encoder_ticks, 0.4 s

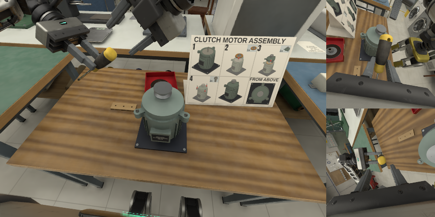R joints 128 20 -109 105 -52 26 84, 404 124 368, 17 77 -61, -13 -60 -79, 54. L joints 88 61 -79 83 -42 95 -69, 428 234 285, -27 -72 -64, -96 21 17, 30. Torso joints 361. Base. Head 6 51. Camera 116 9 488, 63 7 -78, 11 -99 0
3499,2277,810,3241,1454,2348,3006,54,3050,2740,1153,2996,1572,3125,1266,30,361,0,0,2048,2118,2627

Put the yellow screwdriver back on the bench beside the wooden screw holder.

3536,2434,880,3288,1519,2488,2948,54,3118,2791,1090,3130,1405,3042,1719,0,361,0,0,2048,2118,2627
